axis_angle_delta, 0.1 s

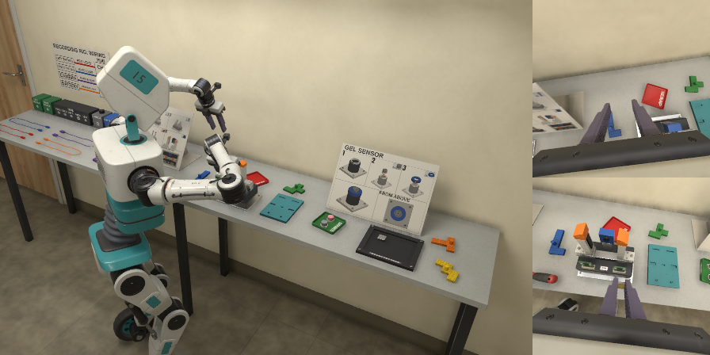R 438 -92 162, 40 25 -88, 53 -85 0, 15. L 508 205 271, 37 23 -90, 54 -84 0, 49. Base. Camera -265 -1614 1178, 42 75 -51, 87 -48 2

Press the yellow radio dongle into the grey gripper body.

right position: -0.2 3.5 -0.1; rotation: 0.62 -0.79 0.00 0.5; gripper: 0.0
left position: 0.0 0.0 0.0
base: 0.0 0.0 0.0
